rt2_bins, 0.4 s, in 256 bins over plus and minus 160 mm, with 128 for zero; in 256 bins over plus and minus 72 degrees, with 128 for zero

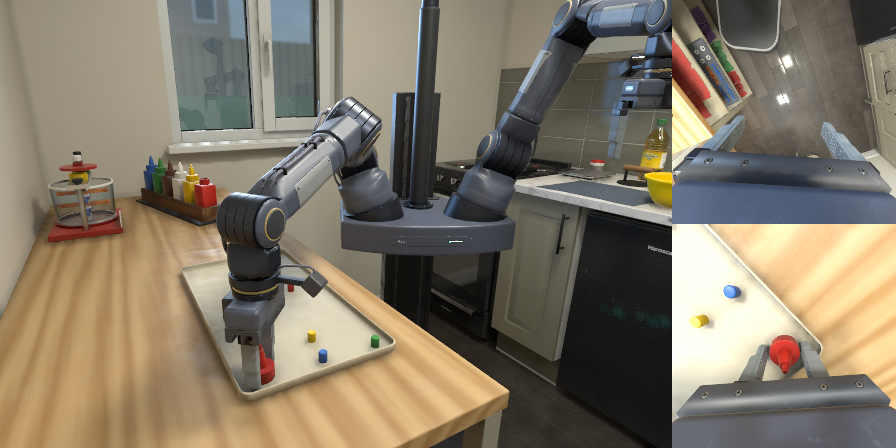R 652 -355 19, 1 0 -100, 98 -18 1, 48. L 431 309 305, 0 0 -100, 0 100 0, 110. Base. Camera 1163 -244 395, -96 0 -29, 0 100 0

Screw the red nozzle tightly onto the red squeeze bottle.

0 127 127 133 128 128 128 184 128 128 128 128 128 128 0 128 128 128
